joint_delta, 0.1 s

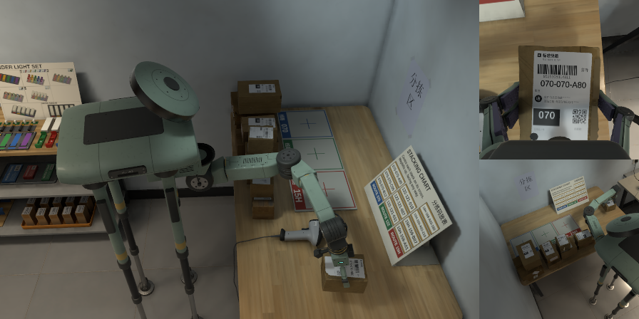R joints 11 102 87 80 97 91 106, 663 -481 133, 30 -8 -95, -28 -96 -1, 110. Torso joints 585. Base. Camera 126 -1177 1438, 16 71 -69, 97 -22 -1

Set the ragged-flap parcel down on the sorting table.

R560484528448521490451495 B500500500
